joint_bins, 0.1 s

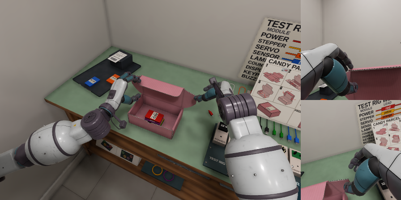R joints 58 41 -30 106 38 -61 77, 829 -187 1029, 30 64 -71, 91 -42 0, 46, tips 22 25 153, 30 92 155, 6 91 154. L joints 40 31 -39 118 -41 -51 93, 757 91 1012, 83 -24 -49, -55 -33 -77, 47, tips 21 -25 153, 30 -91 155, 6 -93 154. Torso joints 490. Base. Camera 241 -209 1558, 63 28 -72, 42 -91 1

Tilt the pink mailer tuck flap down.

128 128 128 128 128 128 128 98 128 128 128 128 128 128 128 128 128 132 134 131 131 152 123 125 98 128 128 128 128 128 128 128 128 128 128 128 128 128
